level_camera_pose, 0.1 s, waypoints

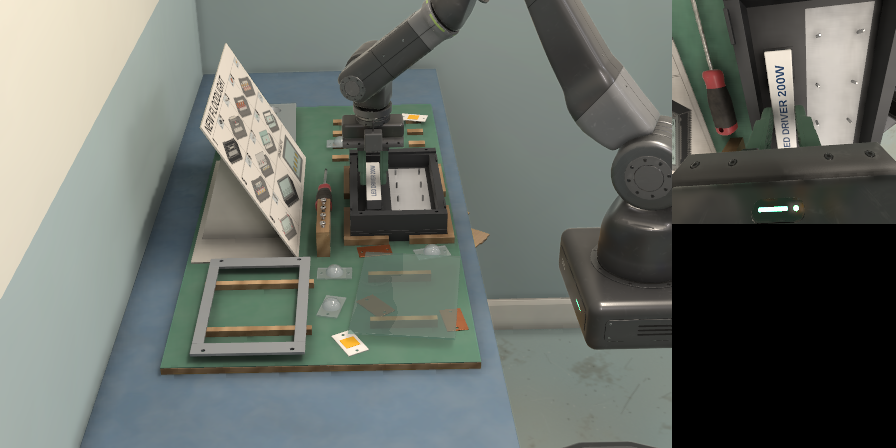R 45 858 1718, 0 100 5, 100 0 -1, 26. Base. Camera 932, -1 49 87, 100 3 0
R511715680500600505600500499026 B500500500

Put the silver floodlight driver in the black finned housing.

R511716679500600505600500499020
